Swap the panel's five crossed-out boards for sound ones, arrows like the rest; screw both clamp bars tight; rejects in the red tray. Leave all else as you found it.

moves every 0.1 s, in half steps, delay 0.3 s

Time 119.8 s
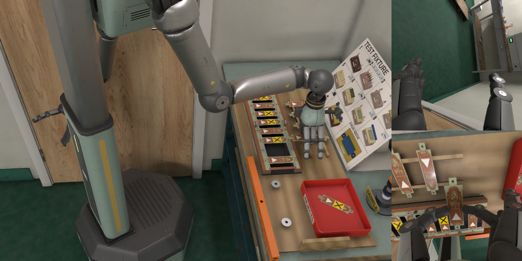C545 R596742485501600494508494401022t500477629i523590639m500517631r477587640e515687463 L361796540435547440438422507126t500576645i523426647m500426647r477426647e430692574

R480540498
R494530499
R498512500
hold
hold
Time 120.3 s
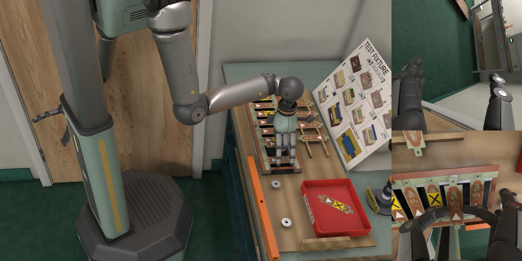C545 R581751484500600494508494401022t500477629i523585641m500517631r477585642e503691464 L361796540435547440438422507126t500576645i523426647m500426647r477426647e430692575

Ri500501499r500501499
Ri500505497r500505497
hold
hold
Ri500504497r500504497
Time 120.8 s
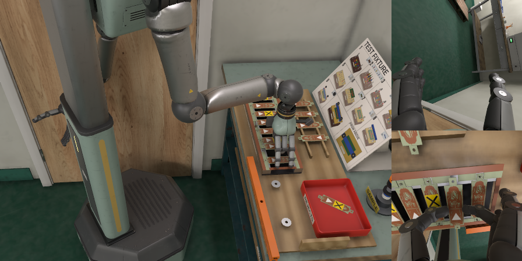C545 R581751483500600494508494401022t500477629i523585641m500517631r477586641e502691465 L361796540435547440438422507126t500576645i523426647m500426647r477426647e430692575

Ri500504497r500504497
Rt500502499i500504497r500504497
Ri500504497r500504497
hold
hold
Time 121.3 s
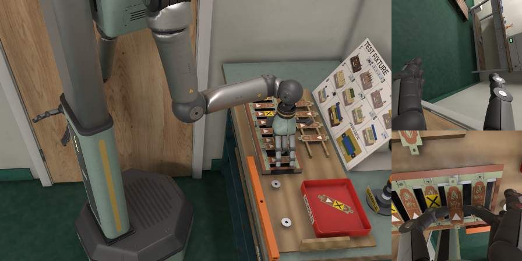C545 R581751483500600494508494401022t500477629i523593636m500517631r477593636e502691465 L361796540435547440438422507126t500576645i523426647m500426647r477426647e430692575

R499504496
R499510494500498500500
R499510496
R498510498
R498508500
R498506500
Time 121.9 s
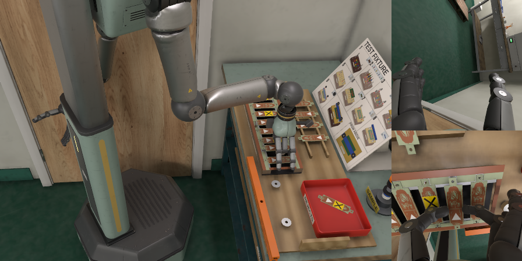C545 R581753482500600494509494401022t500477629i523595634m500517631r477595635e502691467 L361796540435547440438422507126t500576645i523426647m500426647r477426647e430692575

hold
R498500500
hold
hold
R498498500502500498500t500502499i500503498m500497498r500503498
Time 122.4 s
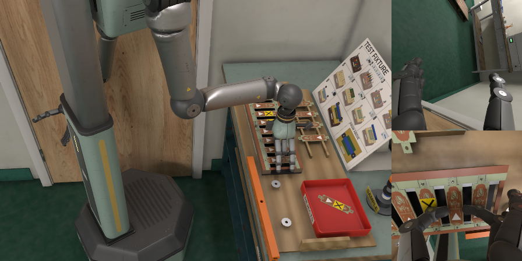C545 R581755482500600494509494401022t500477629i523595634m500517631r477595635e501691469 L361796540435547440438422507126t500576645i523426647m500426647r477426647e430692575

R498498500504500499500t500501500i500501499m500499500r500501499
R498498500504500501500t500499500i500499500m500501500r500499500
R498496502504500501500
R498492500504500501500t500498500m500502500
R498488502t500498500i500502499m500503500r500502499
R497482505t500495500m500507500r500503498
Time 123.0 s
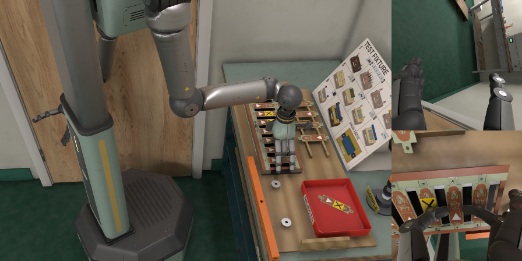C545 R581755483500600496509496400023t500477629i523595634m500517631r477595634e500691471 L361796540435547440438422507126t500576645i523426647m500426647r477426647e430692575

R497478516i500502499m500507500r500503498
R497480536t500498500i500503498r500504498
R493490552502502500500i500503498
R495496546i500503498r500504497
R495498534i500503498
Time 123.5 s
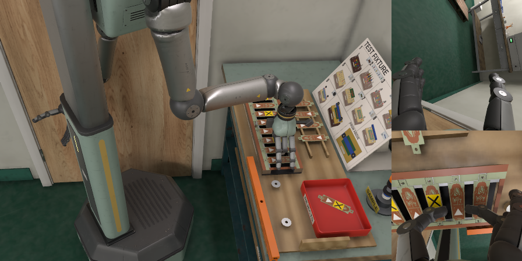C545 R581751486500600498509498400034t500473629i523597633m500524631r477598633e502691467 L361796540435547440438422507126t500576645i523426647m500426647r477426647e430692575

R496500518i500503498
hold
hold
hold
R498498500
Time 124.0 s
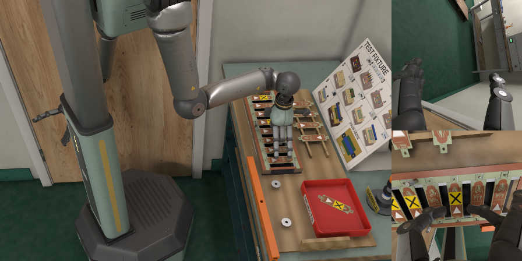C545 R580750495500600498508498400035t500473629i523603629m500526631r477603629e503691469 L361796540435547440438422507126t500576645i523426647m500426647r477426647e430692575

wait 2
R498510500498502500500
R500522500496502499500
R500522500
R498518500
R498510500
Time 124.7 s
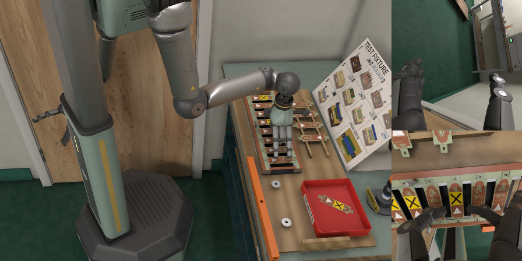C545 R580752495500600498508498400035t500473629i523603629m500526631r477603629e503691471 L361796540435547440438422507126t500576645i523426647m500426647r477426647e430692575

hold
hold
hold
Rt500500502m500498500
Rt500504501m500495499
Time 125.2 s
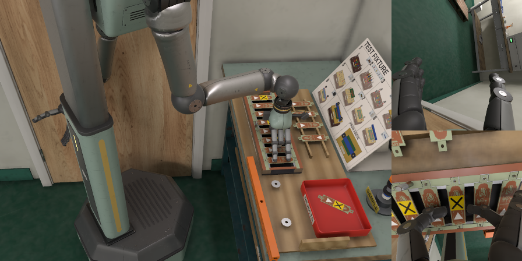C545 R580755495500600497508497400035t500473628i523603629m500526631r477603629e502691474 L361796540435547440438422507126t500576645i523426647m500426647r477426647e430692575

Rm500495500
Rm500495500
Rt500502501m500495500
Rt500502501m500496500
Rt500502501m500500499
Rt500503501
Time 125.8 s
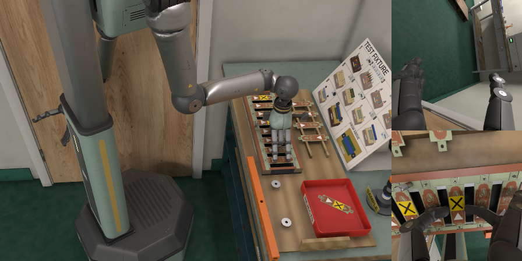C545 R580755495500600497507497400025t500477628i523603629m500520631r477603629e502691474 L361796540435547440438422507126t500576645i523426647m500426647r477426647e430692575

Rt500499500m500497499
Rt500500499i500498502m500493498r500497502
Rt500502498i500495505m500490496r500494505
Ri500492506m500490496r500494505
R498500500498500500500t500504499i500493506r500494505
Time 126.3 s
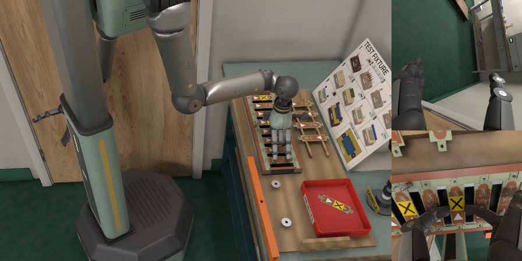C545 R580755495500600497507497400024t500479628i523603629m500520631r477602630e502691474 L361796540435547440438422507126t500576645i523426647m500426647r477426647e430692575

R498496500496500499500i500494505r500494505
R496492497i500494505r500494505
R498486498498500500500i500493505r500493505
R498480500
R498474500
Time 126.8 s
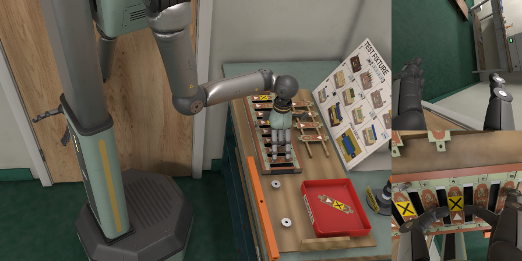C545 R580755494501600495508495400023t500478629i523594636m500519631r477594636e503691472 L361796540435547440438422507126t500576645i523426647m500426647r477426647e430692575

R498468498t500505497i500498501r500496502
R504458489502502500500i500498501r500496502
R514450474502508500500i500497502r500495503
R534460446500516500500i500496502r500495502
R554476415498524502500
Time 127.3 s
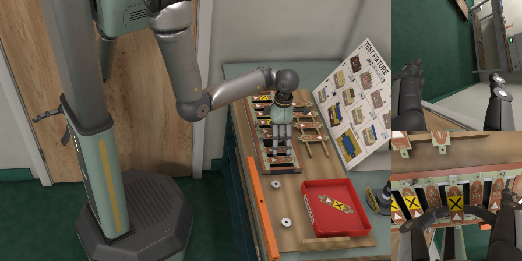C545 R581747494501600495507495400023t500478629i523588641m500518631r477586641e507689463 L361796540435547440438422507126t500576645i523426647m500426647r477426647e430692575

R566488399498528502500
R569496394496530499500i500498501r500496502
R567502393494530501500i500497501
R567500391494530501500
R570498390494530499500t500506497i500497501m500492497
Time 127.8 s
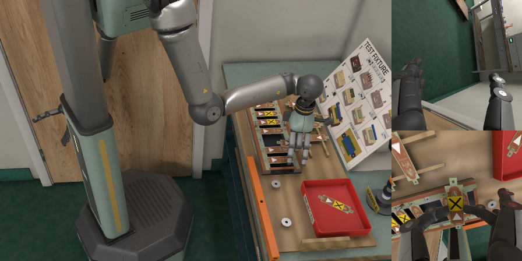C545 R596741471499600493485493401023t500478629i523583643m500518631r477580644e517686459 L361796540435547440438422507126t500576645i523426647m500426647r477426647e430692575

R567500391494530501500i500497501
R567502395494530501500
R560506406494526501500
R540512433494518501500
R522516462494510499500
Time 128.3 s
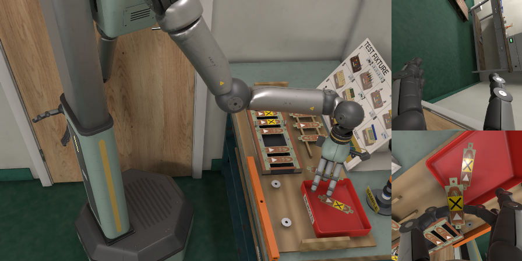C545 R615742441494599490457489410023t500478629i523579645m500519631r477577645e538676464 L361796540435547440438422507126t500576645i523426647m500426647r477426647e430692575

R508510483
R501502496
hold
R498498502500502500500
hold
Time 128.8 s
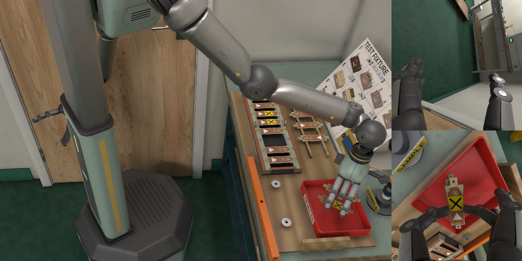C545 R621746431492599488449486415023t500478629i523578645m500519631r477577645e548667464 L361796540435547440438422507126t500576645i523426647m500426647r477426647e430692575

hold
R498512502
R498530502
R498546502498500500500
R498554502
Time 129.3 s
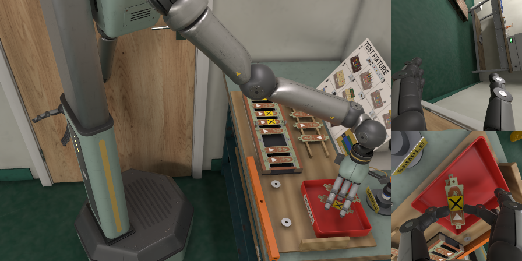C545 R621747431492599488449486415023t500478629i523578645m500519631r477577645e549666464 L361796540435547440438422507126t500576645i523426647m500426647r477426647e430692575

R498544502
R498528500
R498512500
hold
hold
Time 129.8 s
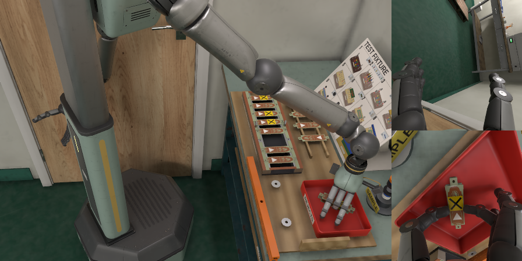C545 R622760431492599487449485416023t500478629i523578645m500519631r477577645e553662464 L361796540435547440438422507126t500576645i523426647m500426647r477426647e430692575

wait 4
R498496502
hold
hold
R496496501
hold
R496498499502500498500t500503498m500496498
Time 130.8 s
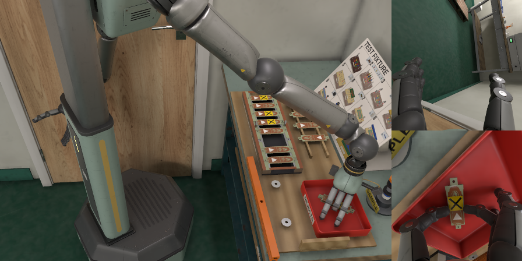C545 R622760432492599487449485416023t500478629i523578645m500519631r477577645e553662464 L361796540435547440438422507126t500576645i523426647m500426647r477426647e430692575

Rt500501500m500499500
R496498499502500498500t500499500m500501500
R498496502505500497500
R498484500505500497500t500498500m500502500
R496464499505500497500t500496500i500510495m500505499r500510495
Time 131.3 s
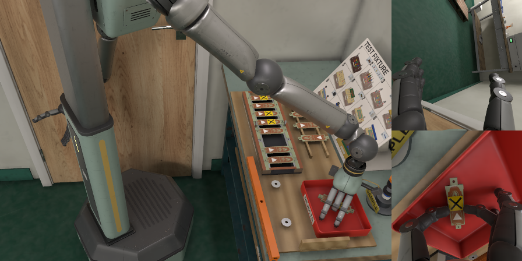C545 R621760432493599489448487415023t500478629i523578645m500519632r477577645e552663464 L361796540435547440438422507126t500576645i523426647m500426647r477426647e430692575

R496446507505498497500t500494500i500514492m500506499r500514492
R496434522505496497500t500496500i500514492r500514492
R494442550505488497500i500513491r500513491
R492466586505478497500i500510493r500512491
R491486613504472499500i500508494r500510493
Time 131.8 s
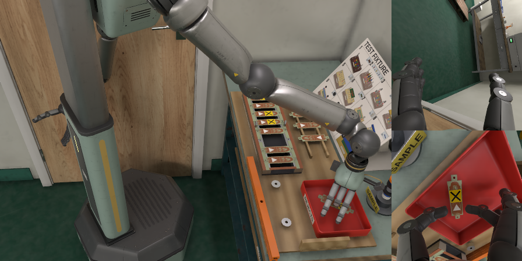C545 R621750433496600493449493414034t500473628i523590638m500525631r477589639e546669466 L361796540435547440438422507126t500576645i523426647m500426647r477426647e430692575

R491496623502470500500i500506496
R490500627502468500500
R490502627502468500500
R491504625502468500500r500502498e481510541
R491502625502468500500i500502498r500502498
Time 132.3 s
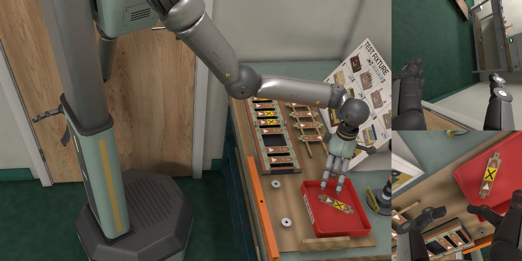C545 R620745463499600496473496404036t500472628i523602629m500526631r477601630e538676476 L361796540435547440438422507126t500576645i523426647m500426647r477426647e430692575

R489508620502470500500
R491512611502472500500
R493522584502478500500
R496528548502488498500
R496524518r500503497
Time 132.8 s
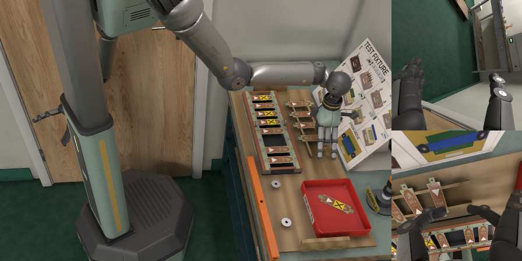C545 R617748496500600497502497400036t500472629i523601631m500526631r477601631e534677489 L361796540435547440438422507126t500576645i523426647m500426647r477426647e430692575

R499510504500498500500
R500500498
hold
hold
hold
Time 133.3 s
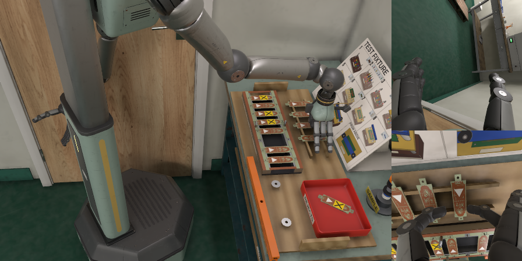C545 R617752503500600497508497400036t500472629i523601631m500526631r477601631e535676493 L361796540435547440438422507126t500576645i523426647m500426647r477426647e430692575

R497512493
R500524488
R500526492
R499520496
R498512498
hold
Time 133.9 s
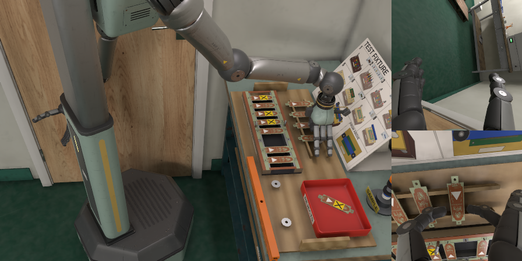C545 R618757501500600497508497400036t500472629i523601631m500526631r477601631e535675494 L361796540435547440438422507126t500576645i523426647m500426647r477426647e430692575

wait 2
Rt500504500i500502498m500497500r500502498
Rt500505500m500495500
hold
Rt500503500i500502498m500495500
Rt500502500m500495500
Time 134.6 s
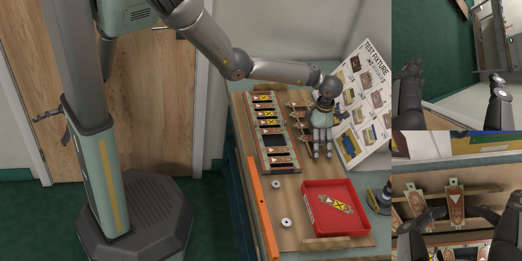C545 R618758501500600497508497400033t500474629i523601631m500524631r477600631e536675494 L361796540435547440438422507126t500576645i523426647m500426647r477426647e430692575

Rt500502500
Rt500499500m500499500
Rt500500499i500501499m500497498r500501499
Rt500501499i500498501m500496498r500498501
Rt500503499i500496503m500495498r500496503
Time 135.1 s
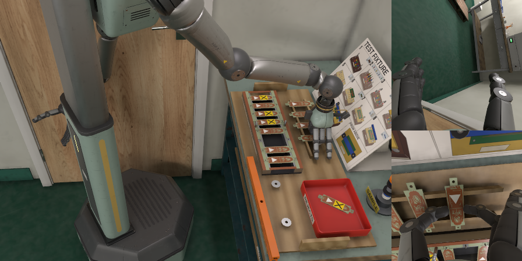C545 R618758501500600497508497400024t500477629i523600632m500519631r477600632e536675494 L361796540435547440438422507126t500576645i523426647m500426647r477426647e430692575

R498494500498500500500i500496503r500496503
R498486500496500499500
R498472498496494499500t500503499i500501500m500495498r500501500
R498454498498486500500
R493444496500466500500
R480442496500438500500i500499500r500499500
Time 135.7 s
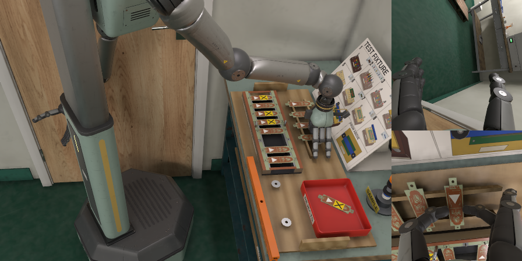C545 R618757501500600495509495400023t500477629i523591638m500518630r477591638e535675493 L361796540435547440438422507126t500576645i523426647m500426647r477426647e430692575

R468452495500418500500i500497502r500497502
R458466495500404502500i500496503r500496503
R455482493500400502500i500495503r500495503
R453492492500398502500i500497502r500497502
R452496494502398502500
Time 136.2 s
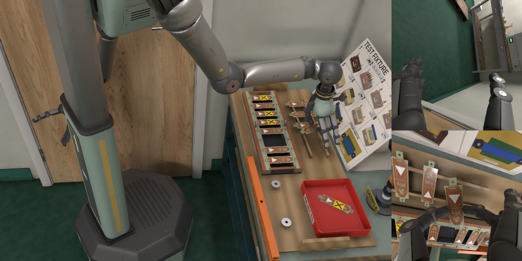C545 R613743500504600495558494419023t500477629i523591638m500518630r477591638e525683481 L361796540435547440438422507126t500576645i523426647m500426647r477426647e430692575

R455496493502400500500i500499500r500499500
R453498492500400500500
R453498492500398500500
R453496492500398502500i500499501r500499501
R455496493500400502500
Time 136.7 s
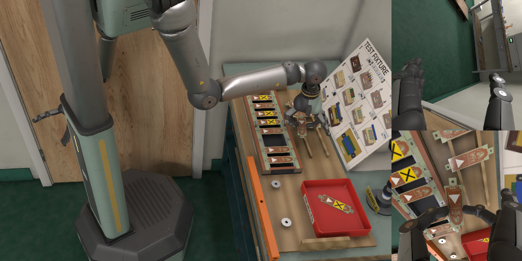C545 R600741498506600500600494502023t500477629i523587641m500518630r477587641e508690476 L361796540435547440438422507126t500576645i523426647m500426647r477426647e430692575

R455500493500400502500
R453504492502398500500
R455512493502400500500
R458526493500406502500
R469538494500426502500
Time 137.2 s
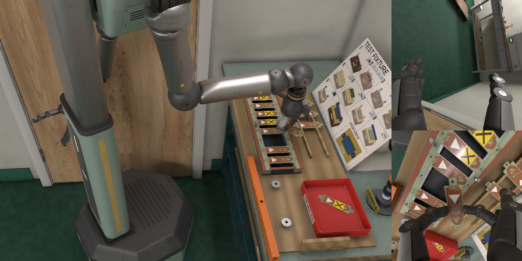C545 R588741496504600505554494584023t500477629i523586642m500518630r477586642e495692481 L361796540435547440438422507126t500576645i523426647m500426647r477426647e430692575

R484542497500460500500
R495530497500486500500
R498512498500498500500
hold
R498498500500500500500
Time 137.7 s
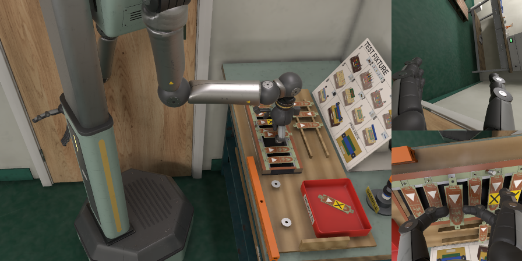C545 R580750495500600506492494600023t500477629i523585642m500518630r477585642e491692481 L361796540435547440438422507126t500576645i523426647m500426647r477426647e430692575

hold
Ri500504497m500496499r500504498
R498500500r500505497
Ri500504497
Ri500504497r500502499
Ri500504497m500495498r500502499
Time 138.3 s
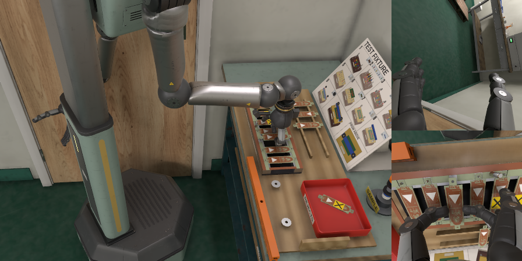C545 R580751495500600506492494599023t500477629i523587641m500518630r477588641e491692481 L361796540435547440438422507126t500576645i523426647m500426647r477426647e430692575

Ri500504497r500502499
Ri500504497r500502499
hold
hold
hold
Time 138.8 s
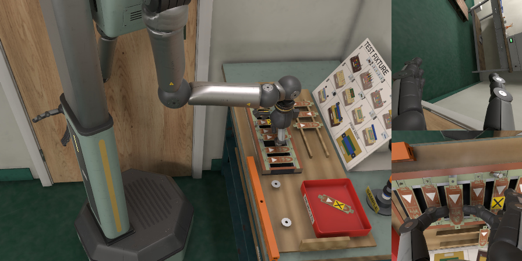C545 R580751495500600506492494599023t500477629i523593636m500518631r477590639e491692481 L361796540435547440438422507126t500576645i523426647m500426647r477426647e430692575

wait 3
R500498498
hold
hold
R498500500
hold
R498506500
R498512500
